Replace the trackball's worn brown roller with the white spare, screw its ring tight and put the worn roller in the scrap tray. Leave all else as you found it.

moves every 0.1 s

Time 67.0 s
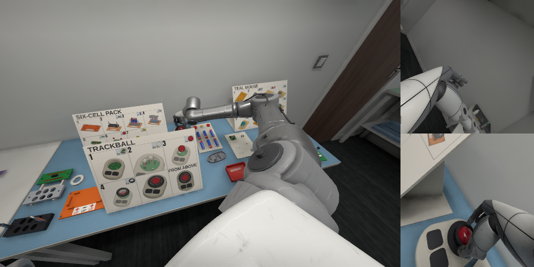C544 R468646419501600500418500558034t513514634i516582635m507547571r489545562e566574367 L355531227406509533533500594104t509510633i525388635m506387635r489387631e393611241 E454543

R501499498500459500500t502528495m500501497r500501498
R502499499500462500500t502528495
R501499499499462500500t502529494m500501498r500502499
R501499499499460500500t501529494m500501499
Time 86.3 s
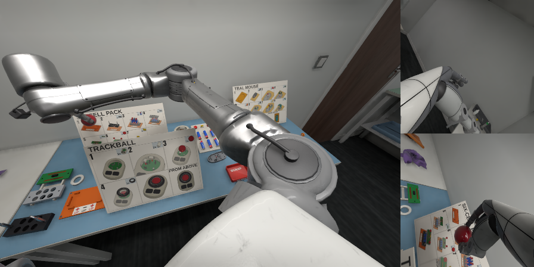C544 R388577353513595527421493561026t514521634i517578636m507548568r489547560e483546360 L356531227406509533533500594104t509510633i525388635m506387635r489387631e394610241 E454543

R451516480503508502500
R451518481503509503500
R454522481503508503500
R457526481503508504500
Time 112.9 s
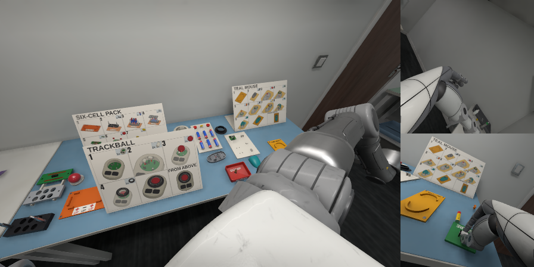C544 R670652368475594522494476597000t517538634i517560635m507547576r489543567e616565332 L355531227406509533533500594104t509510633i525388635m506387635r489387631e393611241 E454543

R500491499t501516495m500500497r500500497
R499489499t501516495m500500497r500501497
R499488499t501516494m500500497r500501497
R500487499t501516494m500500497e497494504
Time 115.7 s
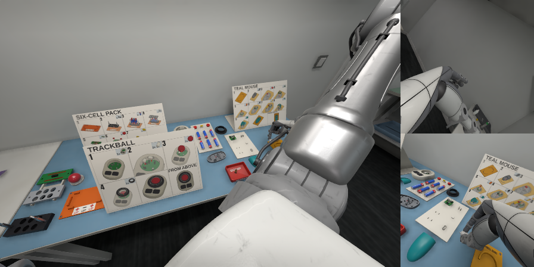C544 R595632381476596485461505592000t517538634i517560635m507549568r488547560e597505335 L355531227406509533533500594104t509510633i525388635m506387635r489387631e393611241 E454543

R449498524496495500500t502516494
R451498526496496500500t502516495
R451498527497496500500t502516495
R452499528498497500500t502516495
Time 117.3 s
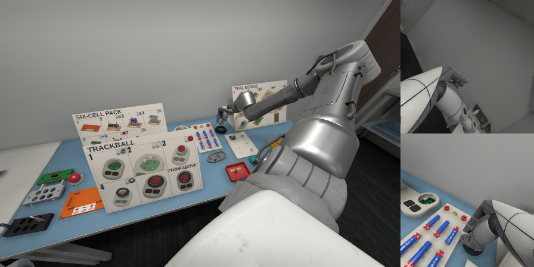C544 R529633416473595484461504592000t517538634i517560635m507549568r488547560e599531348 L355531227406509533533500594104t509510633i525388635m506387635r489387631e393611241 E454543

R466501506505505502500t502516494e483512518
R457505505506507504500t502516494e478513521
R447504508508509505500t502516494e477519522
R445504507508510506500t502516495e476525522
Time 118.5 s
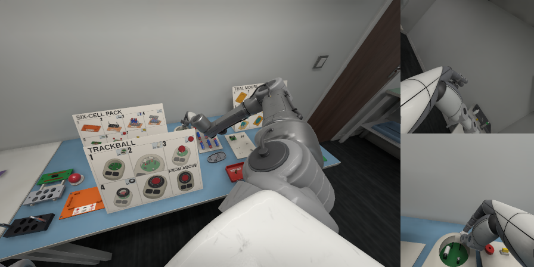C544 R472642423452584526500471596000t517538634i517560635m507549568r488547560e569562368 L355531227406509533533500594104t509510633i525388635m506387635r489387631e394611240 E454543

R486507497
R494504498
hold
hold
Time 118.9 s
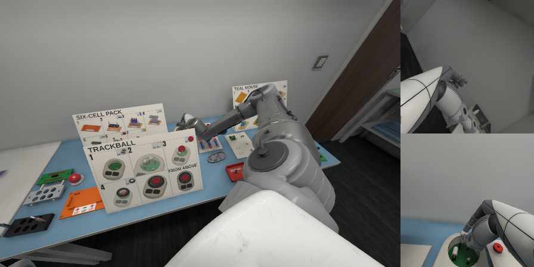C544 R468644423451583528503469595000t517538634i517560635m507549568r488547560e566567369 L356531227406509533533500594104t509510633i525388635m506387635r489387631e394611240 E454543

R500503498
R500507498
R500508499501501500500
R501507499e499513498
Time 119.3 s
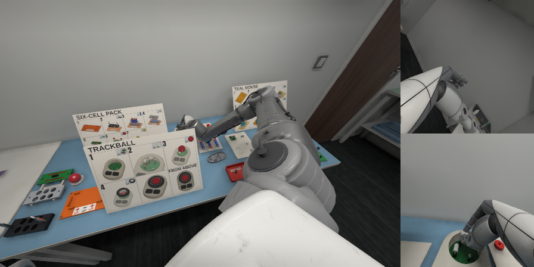C544 R468647423452582529504469595000t517538634i517560635m507549568r488547560e565569369 L355531227406509533533500594104t509510633i525388635m506387635r489387631e394611240 E454543

R500507499e501514497
R500507498e501514497
R500506499e500513497
R501505499e501511497
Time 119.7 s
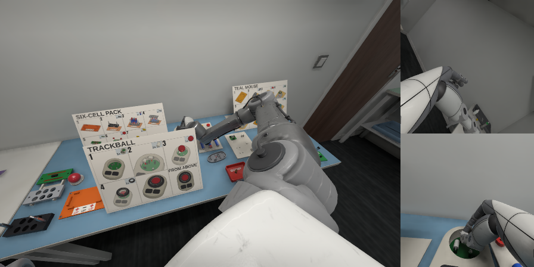C544 R468650423452583529504469595000t517538634i517560635m507549568r488547560e566573367 L355531227406509533533500594104t509510633i525388635m506387635r489387631e393610241 E454543

R501504499
R501502498
R502500499
R503499499
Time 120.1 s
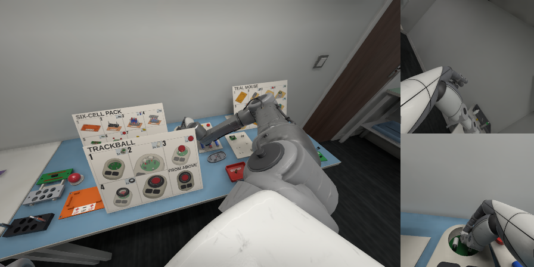C544 R469651423452582530504468595000t517538634i517560635m507549568r488547560e566575367 L355531227406509533533500594104t509510633i525388635m506387635r489387631e393610241 E454543

R504499499
R503499499
R501499499500500496500
R499499499501500491500
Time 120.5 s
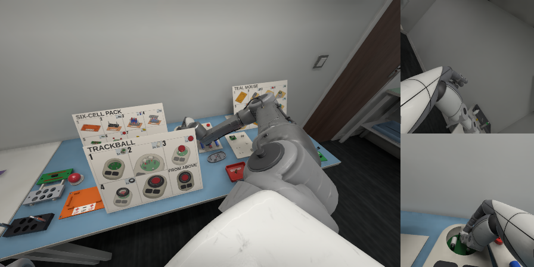C544 R469651423455584530503468595000t517538634i517560635m507549568r488547560e566575367 L355531227406509533533500594104t509510633i525388635m506387635r489387631e393610241 E454543

R497500498502500488500
R497500498502500486500
R497501498502500487500
R497501498501500489500
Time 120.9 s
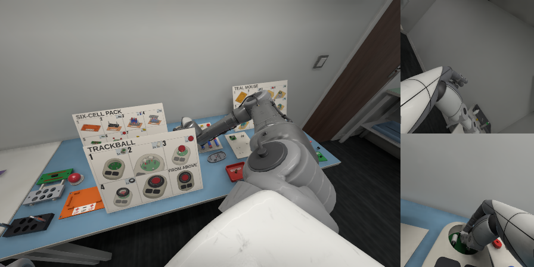C544 R469652423470590532497466594000t517539634i517560635m507549568r488547560e562573369 L355531227406509533533500594104t509510633i525388635m506387635r489387631e394610241 E454543

R498501498501500493500
R499501498
hold
hold
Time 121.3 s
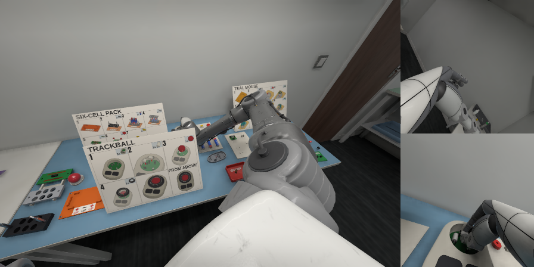C544 R469653423474591532495465594000t517539634i517561635m507549568r488547560e559573369 L356531227406509533533500594104t509510633i525388635m506387635r489387631e394610241 E454543

hold
Rt501508498i501491497
R500499497t500499500i500499500
Ri500501500
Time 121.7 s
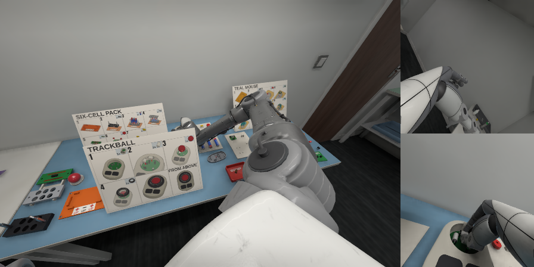C544 R469653423474591532495465594001t517538634i517562636m507549568r488547560e559573369 L356531227406509533533500594104t509510633i525388635m506387635r489387631e394610241 E454543

Rt500499500
Rt500499500i500500499
R500498498t500499500
R500496498
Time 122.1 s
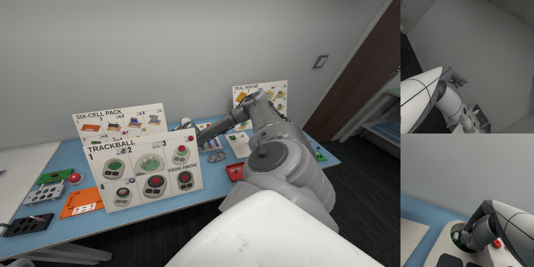C544 R469653423474591532495465594003t516537634i517564636m507549568r488547560e559573369 L356531227406509533533500594104t509510633i525388635m506387635r489387631e394610241 E454543

R500493498t500501500
R500488498t500501500e499492502
R500483498m500500501e501489502
R500478498t500499500i500502500m500500502r500498505e502487502
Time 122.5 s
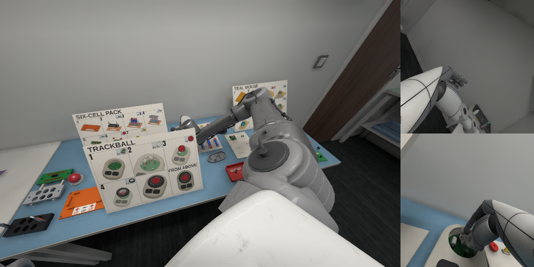C544 R468648422474591532495465594002t516538634i517563635m507549568r488547560e560570370 L356531227406509533533500594104t509510633i525388635m506387635r489387631e394610241 E454543

R501476498m500499507r501497507e503485502
R500478497m500499505r501497507e504488501
R500483498m500499507r500499505e501492501
R500491498m499500506r500500504
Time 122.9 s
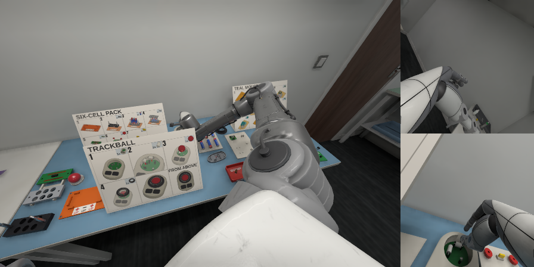C544 R468640422474591532495465594003t516537634i517565635m507547576r489544569e562565370 L355531227406509533533500594104t509510633i525388635m506387635r489387631e394611241 E454543

Rt500499500r500500503
hold
Rm500500501
R501497499t499497500i499503500
R502490500t499494500i499507500
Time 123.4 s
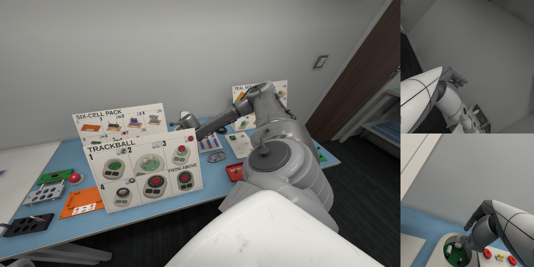C544 R469640422474591532495465594006t516534634i517566635m507547580r489544571e562565370 L355531227406509533533500594104t509510633i525388635m506387635r489387631e394611241 E454543

R503481501500498499500t498491500i499509500
R505469504499495496500t498490500i499511500
R506458505498492494500t498489500i500511500
R506449502498490493500t498489500i500511500e514460497 Le501502500
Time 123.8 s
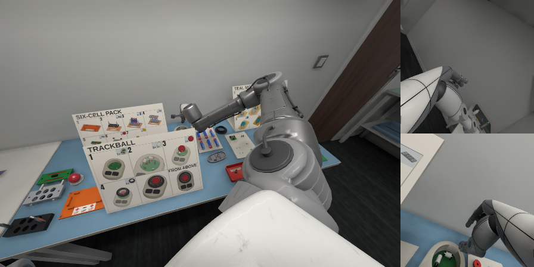C544 R471627424477593529486468594026t514522634i516580635m507547580r489544571e566556369 L356531227406509533533500594104t509510633i525388635m506387635r489387631e394611241 E454543

R504444497498489492500t498489500i500510500e514459495
R502444489498491493500t499493500i500507500e511462494
R499446480498493495500
R496449473499495497500
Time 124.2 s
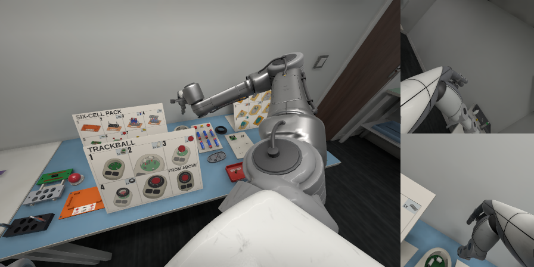C544 R472605419482595524472471592038t512513634i516588635m507547580r489544571e572540367 L355531227406509533533500594104t509510633i525388635m506387635r489387631e394611241 E454543

R493452469
R487456466500499499500
R482460464
R475464462e479490507
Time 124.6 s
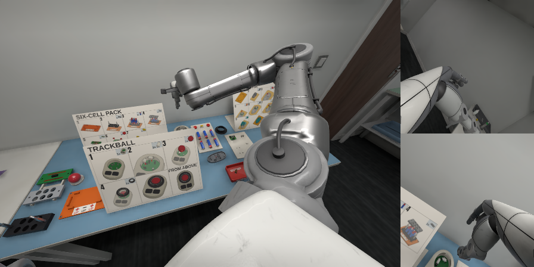C544 R466587405482595524470471591039t512513634i516589635m507547580r489544571e573533366 L355531227406509533533500594104t509510633i525388635m506387635r489387631e394611241 E454543

R470469462500500499500e471492510
R464474462e461495513
R461479463
R457484465500500499500
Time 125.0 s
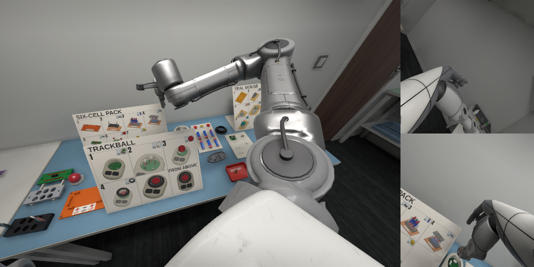C544 R452578391483595524470472591039t512513634i516589635m507547580r489544571e559531370 L355531227406509533533500594104t509510633i525388635m506387635r489387631e394611241 E454543

R454488467500500498500
R451492470501499498500e438500508
R450495471501499498500e437500504
R450499473500499498500e437502500
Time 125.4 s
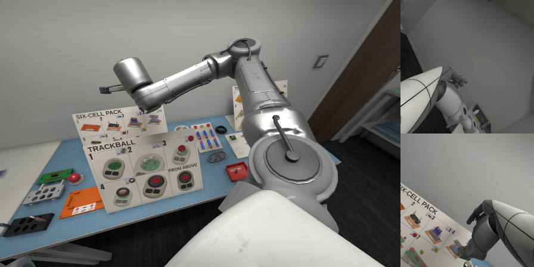C544 R432575379485596524468472591039t512513634i516589635m507547580r489544571e535531373 L356531227406509533533500594104t509510633i525388635m506387635r489387631e394610241 E454543

R450500473500499498500e439503497
R450503475e440504493
R449504475501498499500e443505490
R450506477500498499500e444507486
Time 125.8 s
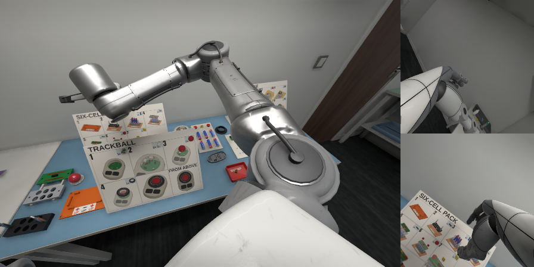C544 R411577369488596524466473590039t512513634i516589635m507547580r489544571e511532371 L356531227406509533533500594104t509510633i525388635m506387635r489387631e394610241 E454543

R449507477500498498500e445508483
R450509478e447507480
R450511478501498499500
R451513478501498499500
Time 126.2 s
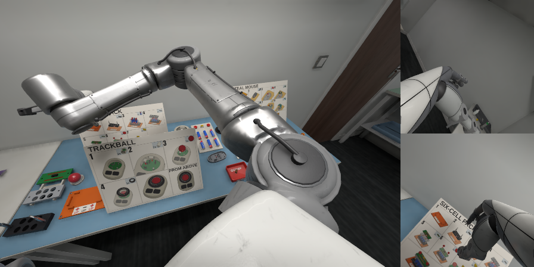C544 R390581360491597524463474589039t512513634i516589635m507547580r489544571e490534363 L356531227406509533533500594104t509510633i525388635m506387635r489387631e394610241 E454543

R451514479500498499500
R452516479500498499500e456511470
R452518480500498500500
R454520479501497500500
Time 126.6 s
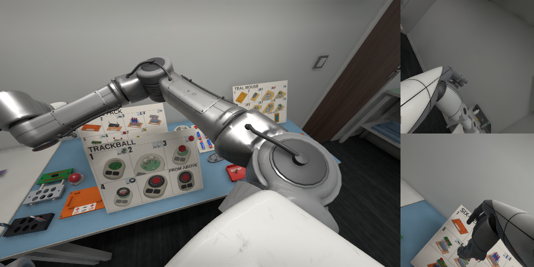C544 R370588352493597523461476589039t512513634i516589635m507547580r489544571e471539350 L356531227406509533533500594104t509510633i525388635m506387635r489387631e394610241 E454543

R455523479501497500500
R458527479500497500500e464520460
R462531479500497500500
R468536479
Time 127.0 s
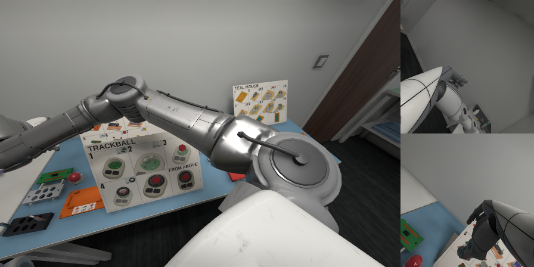C544 R353599343494597523457477587039t512513634i516589635m507547580r489544571e456546334 L356530227406509533533500594104t509510633i525388635m506387635r489387631e394609242 E454543

R475542480501497502500
R484547481501497502500
R492550483501497502500e490533476
R499551486e497531482
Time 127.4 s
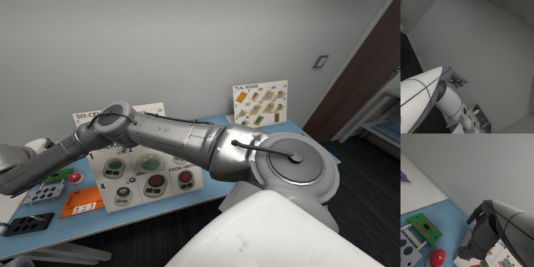C544 R346620334493597523454476586039t512513634i516589635m507547580r489544571e449559322 L356531227406509533533500594104t509510633i525388635m506387635r489387631e394610242 E454543

R504549489501498502500e500531488
R506543493500499502500e502529491
R505534497500499502500
R503524498
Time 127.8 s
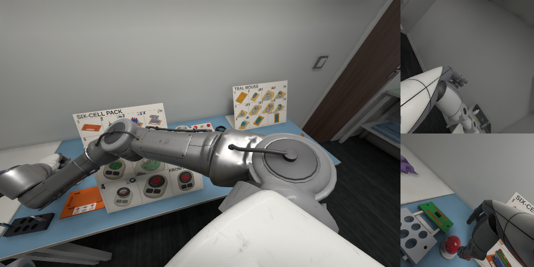C544 R347637332490597524453475585039t512513634i516589635m507547580r489544571e449570318 L356531227406509533533500594104t509510633i525388635m506387635r489387631e394610241 E454543

R502515499
R502506500
R502501500
hold
hold
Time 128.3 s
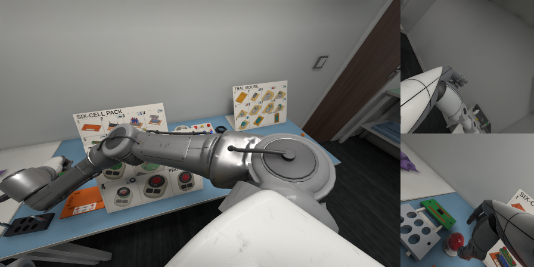C544 R347640332490597524453474585039t512513634i516589635m507547580r489544571e450573316 L356531227406509533533500594104t509510633i525388635m506387635r489387631e394610241 E454543

hold
hold
R503499501
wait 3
R502505500
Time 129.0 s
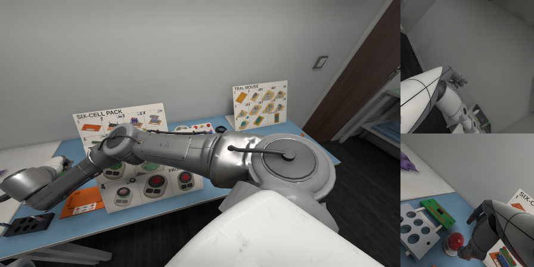C544 R347640332490597524453474585039t512513634i516589635m507547580r489544571e450573317 L356531227406509533533500594104t509510633i525388635m506387635r489387631e394610241 E454543

R502511500
R502517500
R502518500
R502515500
